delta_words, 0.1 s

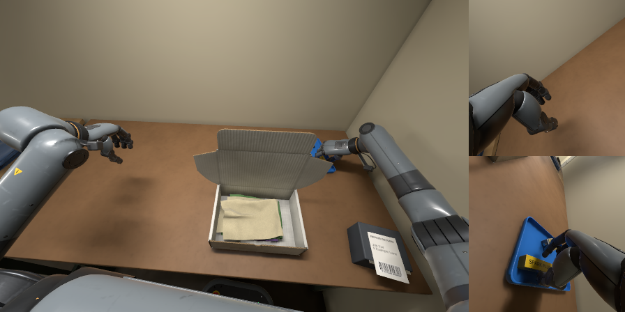R 409 592 506, 6 94 34, -95 -5 31, 20, tips 17 21 124, 26 72 125, 6 44 75, -13 40 67. L -346 387 355, 0 100 8, -4 8 -100, 40, tips 17 -19 124, 26 -75 125, 6 -75 125, -15 -75 121. Base. Head 9 49. Camera 626, 0 75 66, 100 0 0

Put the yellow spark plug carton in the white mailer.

R down 6 open 1t500500500i500500500m500501500r500500499 L right 0 tipaway 0 open 1t500499500i500501500m500501500r500500500 B500500500
